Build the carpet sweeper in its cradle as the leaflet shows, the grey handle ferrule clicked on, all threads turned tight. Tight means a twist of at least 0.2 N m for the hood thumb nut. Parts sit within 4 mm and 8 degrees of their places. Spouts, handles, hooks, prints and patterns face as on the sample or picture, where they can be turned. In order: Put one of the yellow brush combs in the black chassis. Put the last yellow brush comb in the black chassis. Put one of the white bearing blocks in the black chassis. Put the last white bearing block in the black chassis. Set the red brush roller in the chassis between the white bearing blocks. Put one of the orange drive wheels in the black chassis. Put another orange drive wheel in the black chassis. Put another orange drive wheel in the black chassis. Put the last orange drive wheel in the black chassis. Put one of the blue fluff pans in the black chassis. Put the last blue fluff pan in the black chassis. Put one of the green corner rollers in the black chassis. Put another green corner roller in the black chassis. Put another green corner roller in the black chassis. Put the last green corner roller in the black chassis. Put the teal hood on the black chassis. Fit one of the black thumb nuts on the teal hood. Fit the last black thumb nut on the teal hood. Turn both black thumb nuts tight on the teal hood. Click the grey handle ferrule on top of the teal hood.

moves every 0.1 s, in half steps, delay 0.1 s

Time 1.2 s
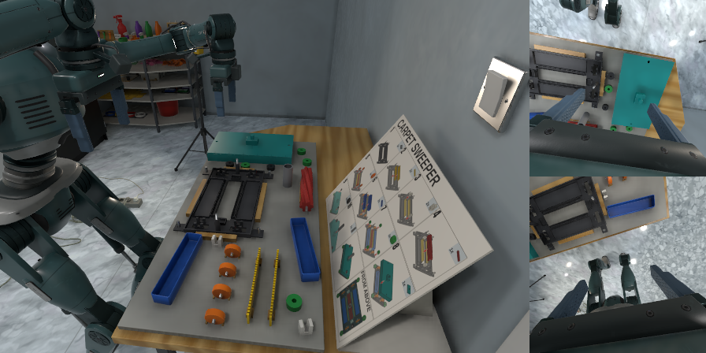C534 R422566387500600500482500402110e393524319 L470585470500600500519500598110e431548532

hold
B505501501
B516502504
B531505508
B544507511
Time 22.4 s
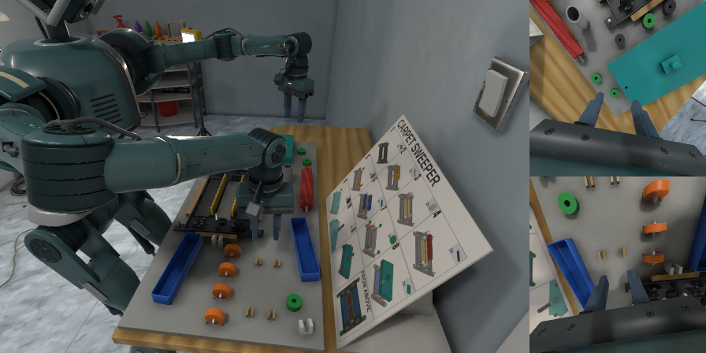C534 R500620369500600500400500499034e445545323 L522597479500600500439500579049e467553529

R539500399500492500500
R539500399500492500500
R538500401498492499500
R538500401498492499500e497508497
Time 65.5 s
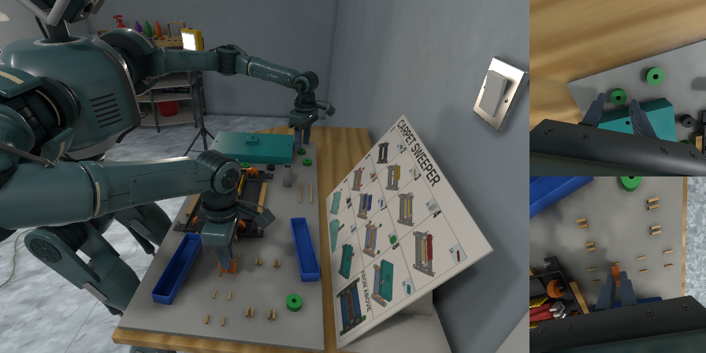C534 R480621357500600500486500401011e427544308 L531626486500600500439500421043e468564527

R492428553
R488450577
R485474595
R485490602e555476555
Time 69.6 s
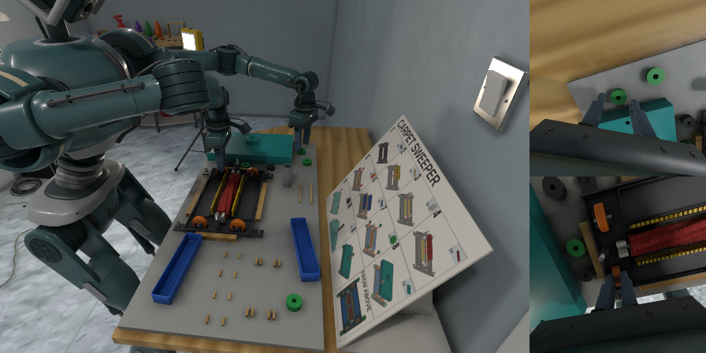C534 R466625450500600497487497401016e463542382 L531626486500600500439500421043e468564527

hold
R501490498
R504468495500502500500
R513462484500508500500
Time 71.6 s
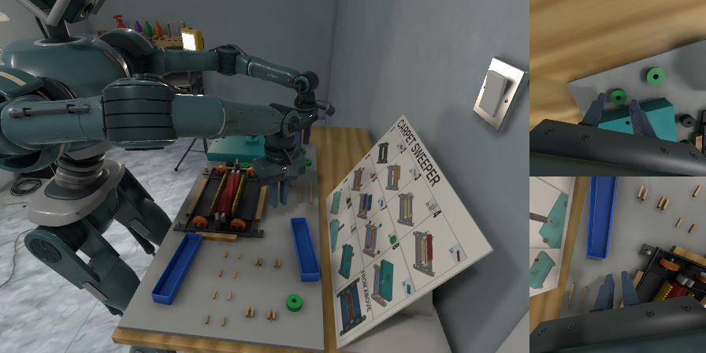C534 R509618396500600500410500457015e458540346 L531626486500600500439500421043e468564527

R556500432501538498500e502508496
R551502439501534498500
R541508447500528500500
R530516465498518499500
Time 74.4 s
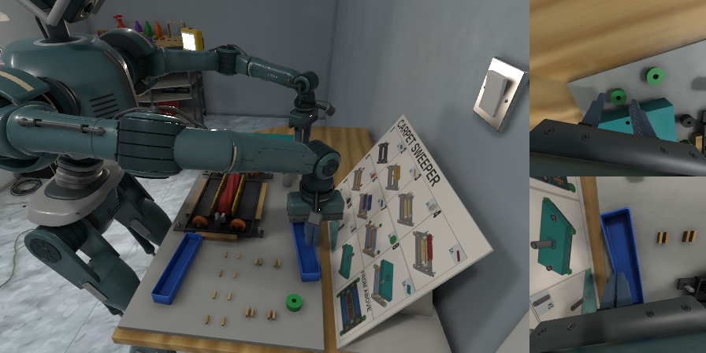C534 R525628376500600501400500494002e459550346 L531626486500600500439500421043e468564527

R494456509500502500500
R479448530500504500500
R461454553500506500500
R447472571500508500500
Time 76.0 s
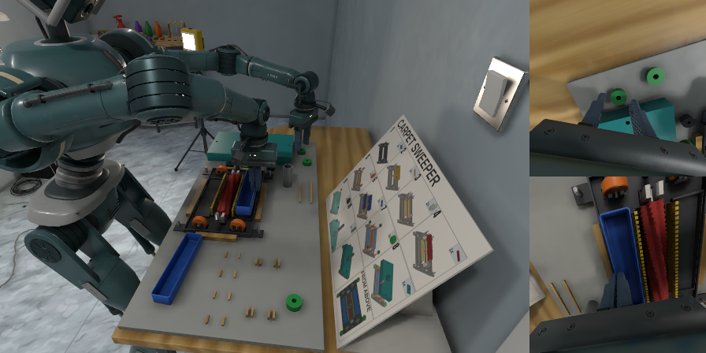C534 R493623420500600500401501512002e461536360 L531626486500600500439500421043e468564527

hold
R500500500
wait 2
R499506502499500502500
R499514502500500504500
R500516500
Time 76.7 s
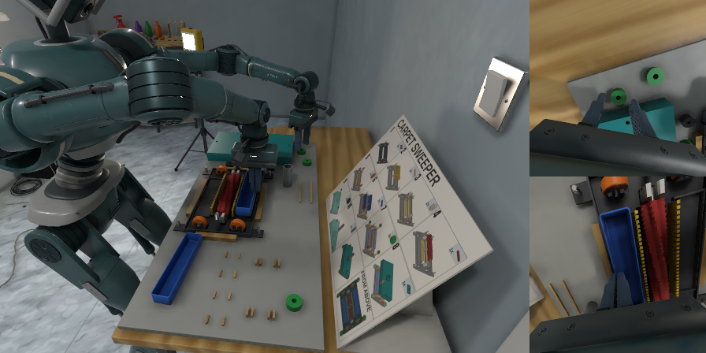C534 R493624421499600500401499512002e461536360 L531626486500600500439500421043e468564527

R500512500
R500510500
R500510500
hold
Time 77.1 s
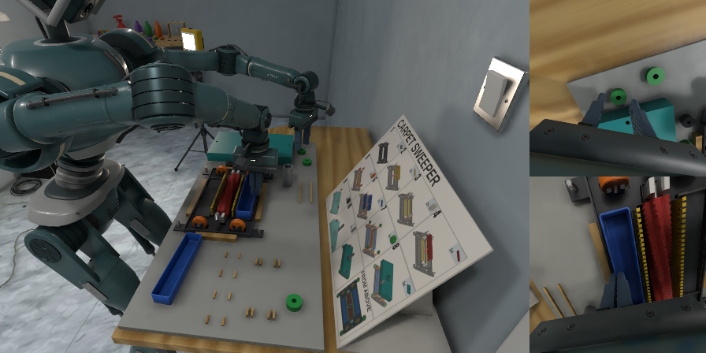C534 R493626421499600500401499512002e462539361 L531626486500600500439500421043e468564527

R500504500
hold
hold
R500504500498500499512
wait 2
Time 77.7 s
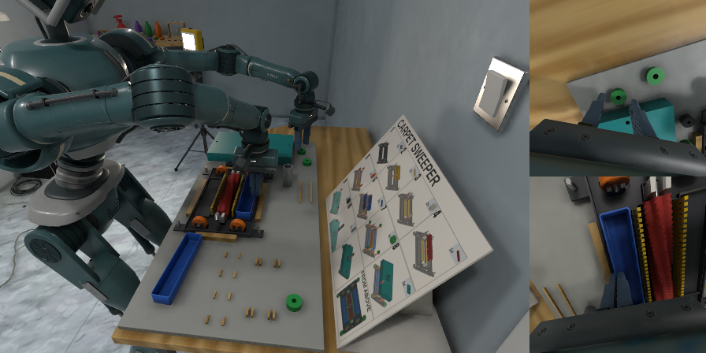C534 R493627421499600500401499512005e462539361 L531626486500600500439500421043e468564527

hold
R498486499
R499466497e493474495
R491450485e488462482
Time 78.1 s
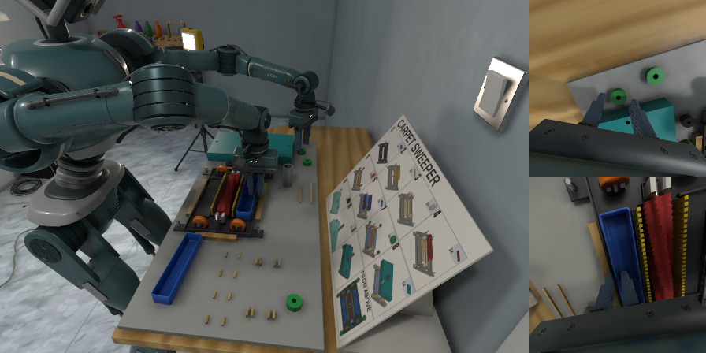C534 R493626421499600500401499512014e462538361 L531626486500600500439500421043e468564527

R475442466500502500500e480456459
R459454447e471458439
R445476428500502500500e466466426
R439494417499504502500e460474419
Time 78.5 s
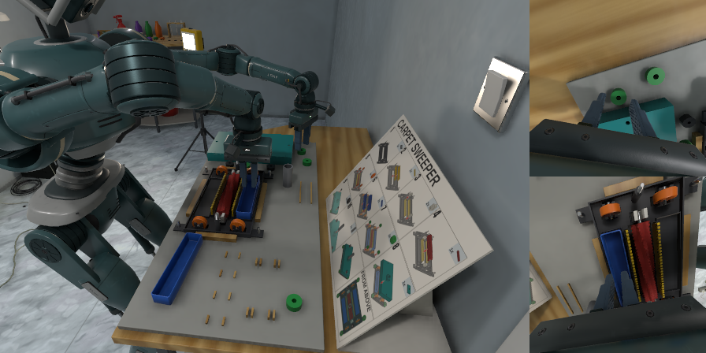C534 R487615414499600500401499513014e457529352 L531626486500600500439500421043e468564526

R437500416499504502500
R437502416500504500500
R437500416500504500500
R437500416499504502500e438508412
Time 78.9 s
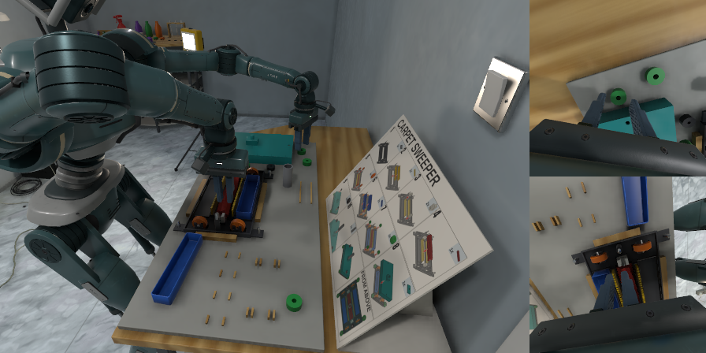C534 R474614395500600500401500516014e447525334 L531626486500600500439500421043e468564527

R437502416e430536402
R440502415499504502500e419552402
R440502415500504500500e405558410
R447514429e413560428
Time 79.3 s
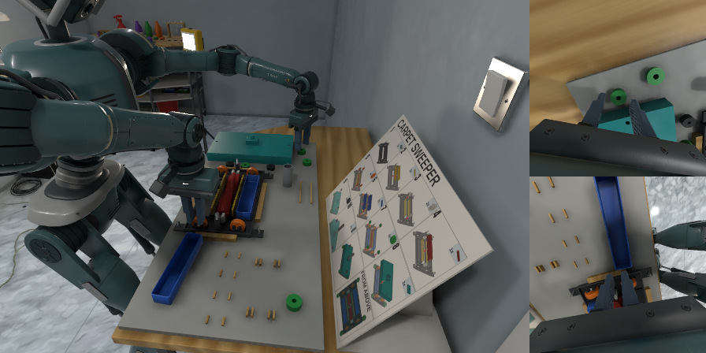C534 R460615377499600500402499519014e430531314 L531626486500600500439500421043e468564527

R462532450497502501500e443558455
R478540469497502501500
R491538485
R497526497e503520499
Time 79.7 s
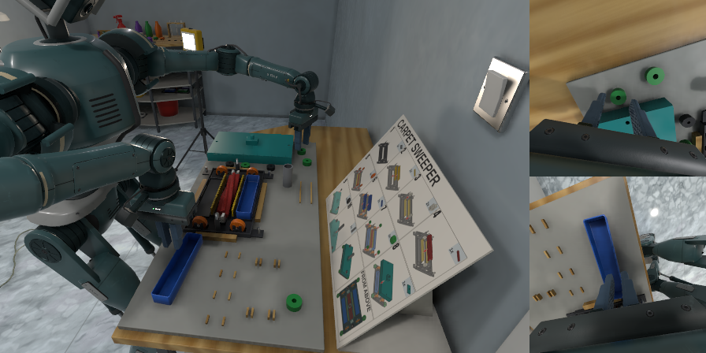C534 R450620365499600499402499520014e416543302 L531626486500600500439500421043e468564527

hold
R502502501
hold
R500500500
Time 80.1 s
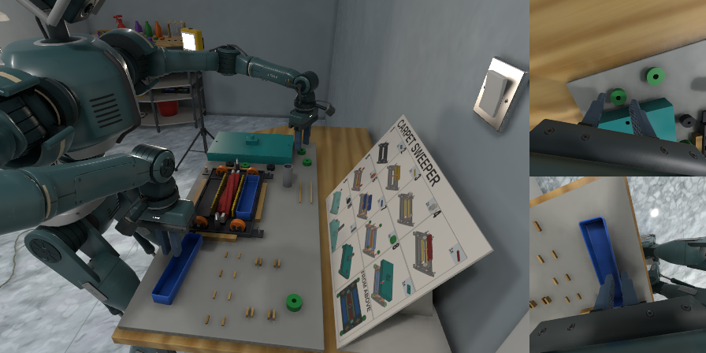C534 R450624364499600499402499521014e416545302 L531626486500600500439500421043e468564527

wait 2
R500510500
R499522497
R499526497500502500500
R501522498
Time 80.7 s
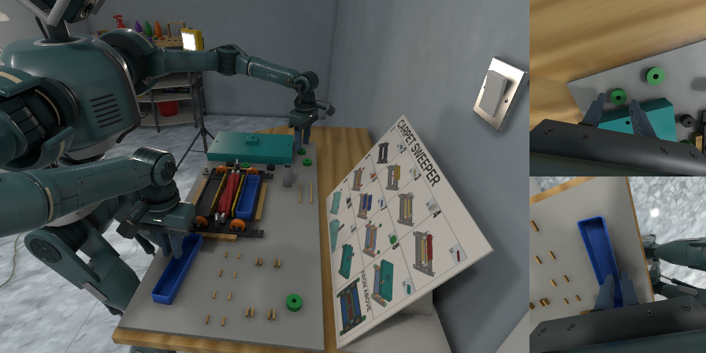C534 R450626364499600499402499520014e417546302 L531626486500600500439500421043e468564527

R500512500
hold
hold
R500500500500500500486
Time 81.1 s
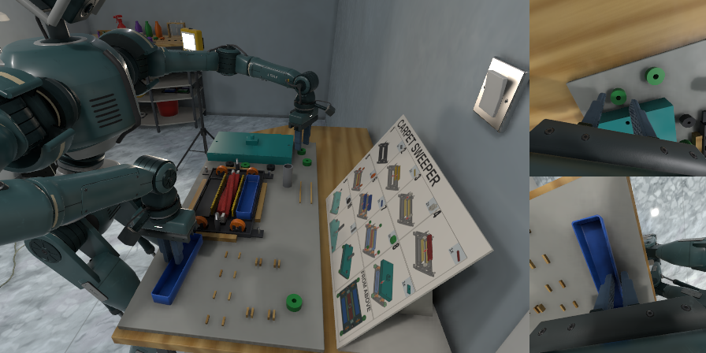C534 R450629364499600499402499521014e417548302 L531626486500600500439500421043e468564527

hold
hold
hold
R500496500
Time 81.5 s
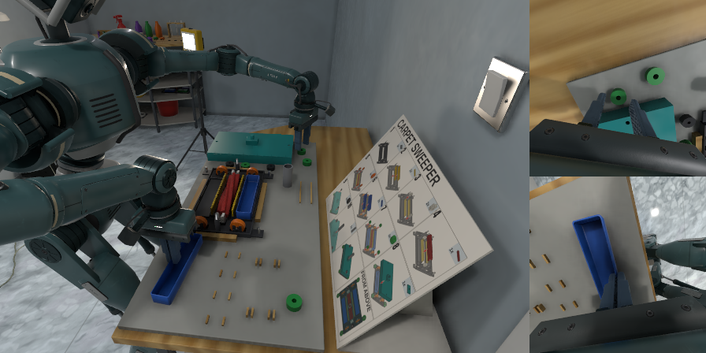C534 R450629364499600499402499521002e417548302 L531626486500600500439500421043e468564527

R501478503
R501458507
R503444529500498500500
R505442556500496500500
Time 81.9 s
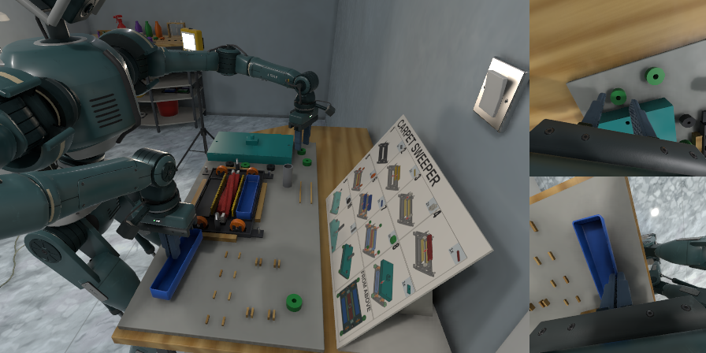C534 R450624365499600499402499521002e416546302 L531626486500600500439500421043e468564527

R508462581500496500500
R510486597500496500500
R510498603500496500500
R509498605501496498500
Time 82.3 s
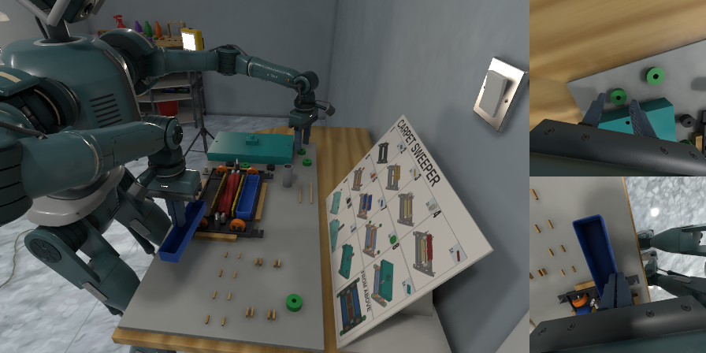C534 R452616381500600499402500519002e433540312 L531626486500600500439500421043e468564527

R509498605503496499500e579490597
R511500606502496501500e570492600
R512500604500496500500e560500602
R509502599501494498500e548504595
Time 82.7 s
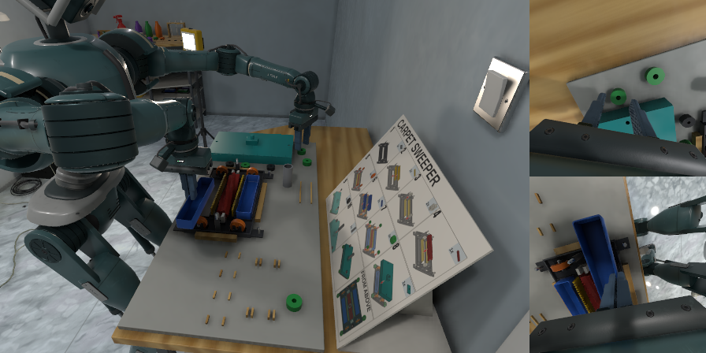C534 R455616405500600499401500516002e451538334 L531626486500600500439500421043e468564527

R507512583e534510585
R507524563
R505530535
R502530512500498500500
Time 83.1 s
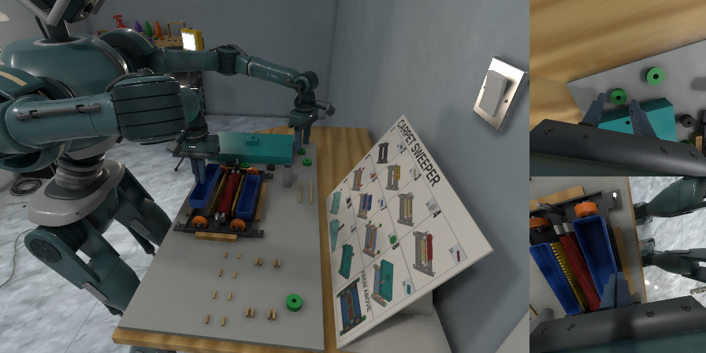C534 R456618423500600499401501513002e460540353 L531626486500600500439500421043e468564527

R499520502
hold
hold
hold
